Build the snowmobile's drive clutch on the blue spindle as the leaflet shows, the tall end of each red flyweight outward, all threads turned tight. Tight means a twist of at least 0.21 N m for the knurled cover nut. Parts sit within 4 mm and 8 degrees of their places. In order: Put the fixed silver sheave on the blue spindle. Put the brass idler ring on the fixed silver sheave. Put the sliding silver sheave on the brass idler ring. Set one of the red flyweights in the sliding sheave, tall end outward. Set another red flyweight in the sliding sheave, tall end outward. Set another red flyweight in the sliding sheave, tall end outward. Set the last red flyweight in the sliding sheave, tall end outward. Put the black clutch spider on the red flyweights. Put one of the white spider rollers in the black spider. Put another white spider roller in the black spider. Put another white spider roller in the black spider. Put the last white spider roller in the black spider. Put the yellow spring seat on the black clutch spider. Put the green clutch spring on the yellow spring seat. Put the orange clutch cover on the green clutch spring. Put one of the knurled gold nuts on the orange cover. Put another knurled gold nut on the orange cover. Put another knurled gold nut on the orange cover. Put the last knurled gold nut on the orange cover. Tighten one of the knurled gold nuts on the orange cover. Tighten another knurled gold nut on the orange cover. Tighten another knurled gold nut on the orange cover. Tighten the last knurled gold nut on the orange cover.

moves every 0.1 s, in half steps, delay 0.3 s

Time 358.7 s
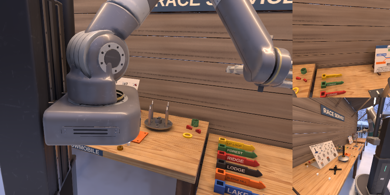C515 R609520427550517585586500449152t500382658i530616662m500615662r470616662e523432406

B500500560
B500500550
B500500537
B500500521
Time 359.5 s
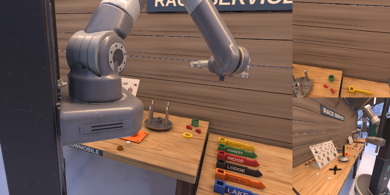C515 R587520466526517595597500474152t500382658i530616662m500615662r470616662e510432422

hold
R487502484t500510508i500493504m500492505r500492505
R471508468t500514511i500489508m500487509r500488509
R448526473500492500500t500514510i500489507r500488508
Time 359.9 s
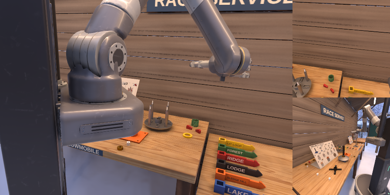C515 R587520465526517595597500474152t500383658i530616662m500615662r470616662e510432422

R433548492500482500500t500506504i500491505
R430570517500464500500t500504503i500492505m500495504r500493504
R432582535499450502500i500496503m500496503
R441588551499448502500t500503502i500497502e574574529
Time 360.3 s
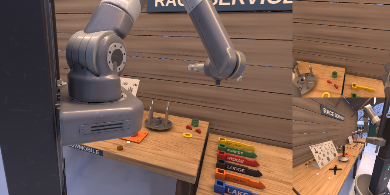C515 R577526460520517596598499480152t500395668i530604669m500603670r470603670e513432419

R448590566500450500500t500501501i500499500m500498501r500500501e561582542
R452592578500456500500t500505503i500498501m500496502r500498501e547586547
R459592583499462502500t500501501i500501500m500499501r500501500e532588552
R463590584500466500500t500504502i500498501m500498501r500498501e520590556
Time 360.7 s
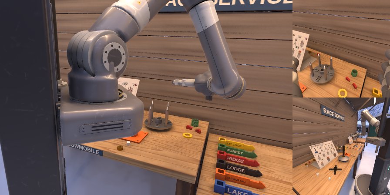C515 R562545471483517597599500517152t500397670i530599672m500600673r470600673e529447425

R464590587498470499500t500499500i500500501m500501499r500501500e509592557
R463592589498472499500t500499500r500499500e501592556
R460592587498476499500t500499500e493594555
R459590583498484499500e483590551
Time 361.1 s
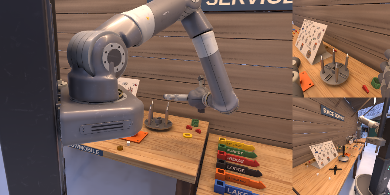C515 R553565490457517589590500543152t500399671i530599673m500598674r470599673e534468437

R458584574499490497500t500501500r500501500e477582547
R464566559499496497500
R474546542
R489524519
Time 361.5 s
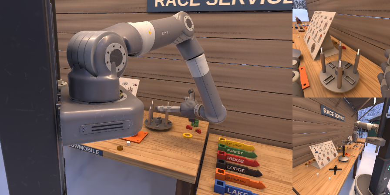C515 R543585508444517581582500557152t500399671i530599673m500599673r470599673e532489448

R499506504
hold
R500500500
R499502504
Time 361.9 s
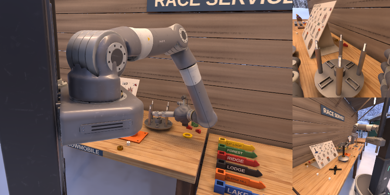C515 R540592514444517581582500557152t500399671i530599673m500599673r470599673e530494451

R491506512
R484512522
R475520533
R472524541e475528521
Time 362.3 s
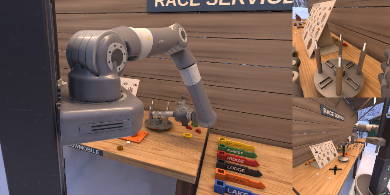C515 R539592515444517581582500557152t500399671i530599673m500599673r470599673e529494451

R472526543e471526521
R472524541e477524517
R478516530e483518513
R488512517
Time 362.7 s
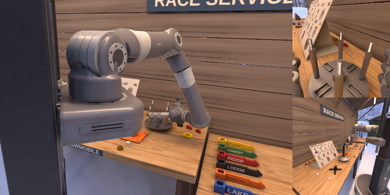C515 R533598523444517581582500557152t500399671i530599673m500599673r470599673e524500455

R495504509
R497500501
hold
hold
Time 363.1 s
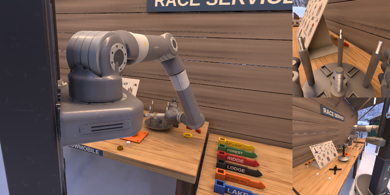C515 R530600528444517581582500557152t500399671i530599673m500599673r470599673e522503457

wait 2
Rt500505503i500492504m500497503r500494504
hold
Ri500493504m500495503r500493504
Rt500504503i500494502m500492504r500492503
Ri500494501m500492502r500492501
